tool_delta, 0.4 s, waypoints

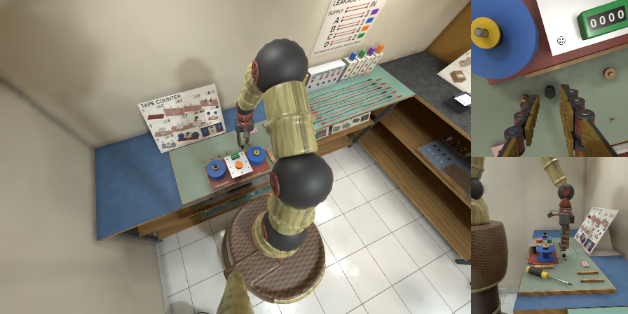R 44 847 572, 0 100 -1, -99 0 -13, 28. Camera 1728, 0 87 49, 100 0 0

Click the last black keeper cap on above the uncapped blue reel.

R500501541501499500500
